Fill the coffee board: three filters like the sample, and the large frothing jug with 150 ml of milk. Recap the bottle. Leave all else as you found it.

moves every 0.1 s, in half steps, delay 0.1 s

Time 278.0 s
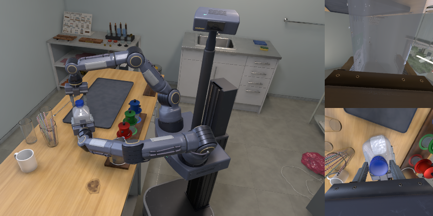C535 R399692521501600500597499524054e475624539 L398715525463500593407500463089e483688434

R504496500500454502500
R502496500500412500500
R502498502500388500500
R502500500500386500500
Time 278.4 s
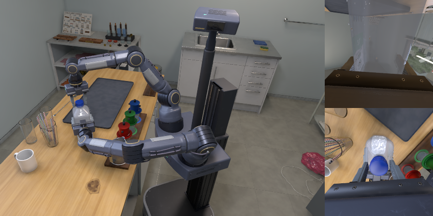C535 R399692522501600500579499561054e475623540 L398715525463500593407500463089e483688434

R504498500500386500500
R502498500500386500500
R502498500500384502500
R502498500500382502500
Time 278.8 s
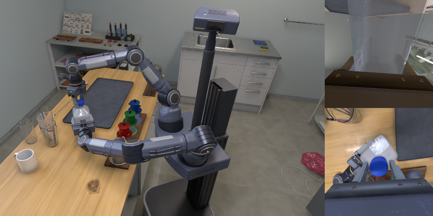C535 R399692522500600500509500600054e474624545 L398715525463500593407500463089e483688433

R504498498500386500500
R504500498500384500500
R502500498500384500500
R502498500500384500500
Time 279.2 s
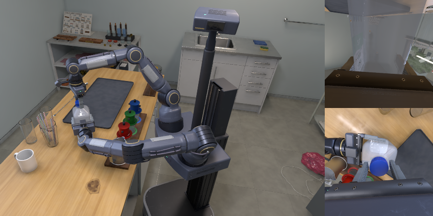C535 R399692522500600500433500574054e472624550 L398715525463500593407500463089e483688433

R502498500500384500500
R504498500500384500500
R504498498500384500500
R504498498500390502500
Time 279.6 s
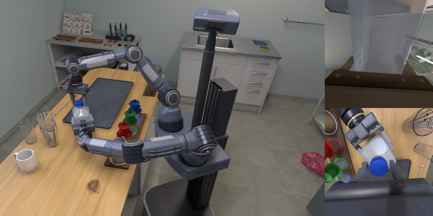C535 R399692522500600500400500502054e471625553 L398715525463500593407500463089e483688433

R502498500500430502500
hold
R502498498500496500500
R504498498500500500482
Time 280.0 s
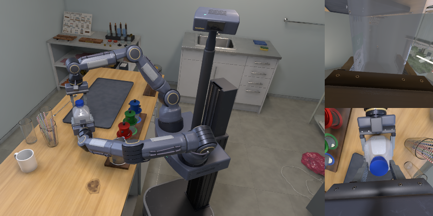C535 R399692522500600500408500461054e470626556 L398715525463500593407500463089e483688433

hold
hold
hold
hold
